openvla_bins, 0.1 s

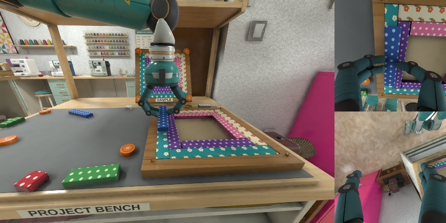R 458 -115 -84, 0 93 37, -95 -11 28, 126, tips 0 -75 146, 12 74 147, -12 74 147. L -14 10 333, -1 90 43, 100 -1 4, 21, tips 0 21 130, 12 -17 131, -12 -17 131. Base. Head 18 22. Camera 196, 0 -93 -37

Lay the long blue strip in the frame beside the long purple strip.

128 128 128 128 128 128 255 128 128 128 128 128 128 128 128 128 140 131 128 128 128 128 12 128 128 128 128 128 128 128 128 128 128 128 128 128 128
